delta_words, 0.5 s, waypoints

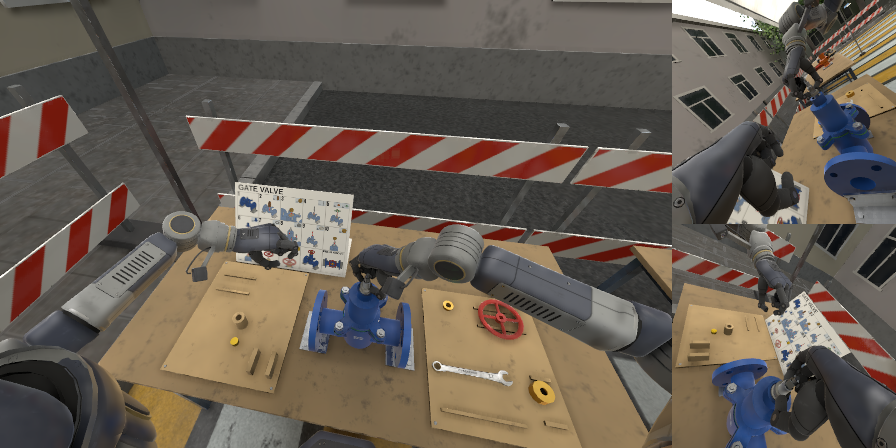R 67 502 310, -14 99 -6, -65 -5 76, 11, tips 17 28 107, 18 64 108, 6 45 65, -10 42 57, -22 41 52. L -124 517 391, 44 89 9, -87 45 -18, 13, tips 18 -27 107, 17 -67 107, 6 -43 74, -10 -40 66, -22 -39 59. Base. Camera 1515, 0 70 71, 100 0 0

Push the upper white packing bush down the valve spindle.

R up 7 close 4t500502498i500497499m500499503r500499503l500499502 L right 0 open 1t500500500i500500500m500500500r500500500l500500500 B500500500
